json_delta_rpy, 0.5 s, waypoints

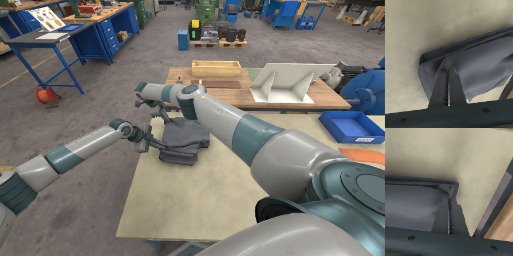R 804 -238 71, 1 -37 -93, 85 -49 21, 4. L 628 -134 69, 1 -56 -83, 82 -47 33, 5. Base. Head -29 46. Camera 128 -39 715, 61 -33 -72, -48 -88 0

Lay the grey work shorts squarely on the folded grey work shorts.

{"right": {"position": {"x": 1.5, "y": 2.4, "z": -1.4}, "rotation": {"roll": 0.1, "pitch": -0.3, "yaw": 0.1}, "grip": 0.00}, "left": {"position": {"x": 1.8, "y": 0.6, "z": -2.3}, "rotation": {"roll": 0.2, "pitch": -0.1, "yaw": 0.1}, "grip": 0.05}, "base": {"forward": 0.0, "left": 0.1, "turn_left": 0.0}}
